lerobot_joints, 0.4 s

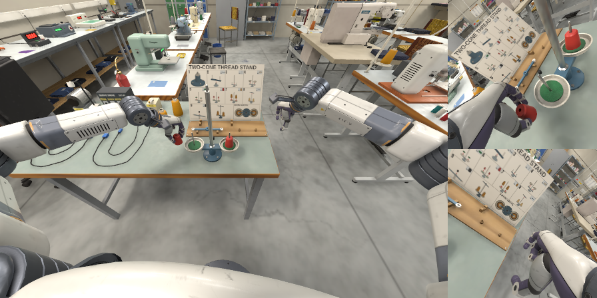R joints 84 36 -82 85 -120 66 -135, 681 -152 141, 0 0 -100, 99 15 0, 41, tips 15 8 117, 15 86 118, 6 44 74, -9 41 66, -22 39 59. L joints 84 66 -93 105 72 -47 24, 575 292 94, 1 0 -100, -93 37 -1, 26, tips 15 -25 124, 24 -66 125, 6 -67 125, -10 -40 58, -21 -40 53. Torso joints 606. Camera 128 12 556, 66 10 -74, 15 -99 0
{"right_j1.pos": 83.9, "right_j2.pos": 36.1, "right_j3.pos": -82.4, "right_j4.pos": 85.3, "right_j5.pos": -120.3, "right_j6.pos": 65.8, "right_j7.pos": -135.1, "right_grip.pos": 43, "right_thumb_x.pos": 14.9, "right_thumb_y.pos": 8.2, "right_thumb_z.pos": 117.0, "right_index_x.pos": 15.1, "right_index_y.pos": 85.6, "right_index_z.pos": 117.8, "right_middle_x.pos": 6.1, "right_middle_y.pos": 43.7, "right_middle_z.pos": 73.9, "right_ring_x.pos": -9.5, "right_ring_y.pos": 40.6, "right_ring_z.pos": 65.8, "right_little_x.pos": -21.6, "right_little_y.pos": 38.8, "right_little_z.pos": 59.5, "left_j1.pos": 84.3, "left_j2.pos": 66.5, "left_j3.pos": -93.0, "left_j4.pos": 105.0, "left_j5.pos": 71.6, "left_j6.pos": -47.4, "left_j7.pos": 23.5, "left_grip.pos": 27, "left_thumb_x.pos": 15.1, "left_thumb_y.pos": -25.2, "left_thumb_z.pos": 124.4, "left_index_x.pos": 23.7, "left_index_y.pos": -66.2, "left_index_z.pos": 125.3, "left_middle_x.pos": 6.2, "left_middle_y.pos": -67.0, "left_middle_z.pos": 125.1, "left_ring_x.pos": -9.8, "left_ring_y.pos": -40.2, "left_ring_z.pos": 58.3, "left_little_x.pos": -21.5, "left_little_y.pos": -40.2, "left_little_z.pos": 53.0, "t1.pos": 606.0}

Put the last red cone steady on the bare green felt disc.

{"right_j1.pos": 83.8, "right_j2.pos": 36.1, "right_j3.pos": -82.5, "right_j4.pos": 85.3, "right_j5.pos": -120.4, "right_j6.pos": 65.7, "right_j7.pos": -135.0, "right_grip.pos": 44, "right_thumb_x.pos": 15.0, "right_thumb_y.pos": 8.1, "right_thumb_z.pos": 117.0, "right_index_x.pos": 15.0, "right_index_y.pos": 85.4, "right_index_z.pos": 117.8, "right_middle_x.pos": 6.1, "right_middle_y.pos": 43.8, "right_middle_z.pos": 73.1, "right_ring_x.pos": -9.5, "right_ring_y.pos": 40.7, "right_ring_z.pos": 65.9, "right_little_x.pos": -21.4, "right_little_y.pos": 38.7, "right_little_z.pos": 59.5, "left_j1.pos": 93.1, "left_j2.pos": 63.3, "left_j3.pos": -90.9, "left_j4.pos": 108.8, "left_j5.pos": 75.8, "left_j6.pos": -57.5, "left_j7.pos": 27.9, "left_grip.pos": 12, "left_thumb_x.pos": 16.1, "left_thumb_y.pos": -39.3, "left_thumb_z.pos": 120.4, "left_index_x.pos": 22.6, "left_index_y.pos": -58.9, "left_index_z.pos": 123.4, "left_middle_x.pos": 5.9, "left_middle_y.pos": -59.5, "left_middle_z.pos": 122.3, "left_ring_x.pos": -9.9, "left_ring_y.pos": -41.0, "left_ring_z.pos": 57.1, "left_little_x.pos": -21.5, "left_little_y.pos": -41.4, "left_little_z.pos": 50.7, "t1.pos": 606.9}
